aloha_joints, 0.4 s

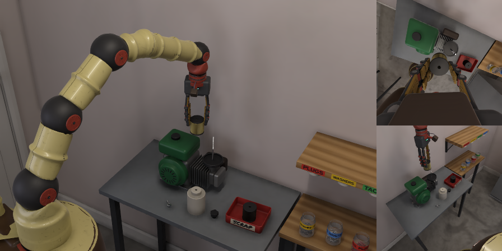R joints -2 33 13 71 0 63 -35, 735 33 363, -1 0 -100, 61 -79 -1, 51. Torso joints 331. Camera -454 -1113 1483, 58 58 -57, 70 -71 -1
[-0.044, 0.581, 0.224, 1.234, 0.005, 1.106, -0.613, 0.39, 0.331]

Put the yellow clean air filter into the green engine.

[0.012, 0.715, 0.181, 1.082, -0.001, 1.158, -0.665, 0.32, 0.331]
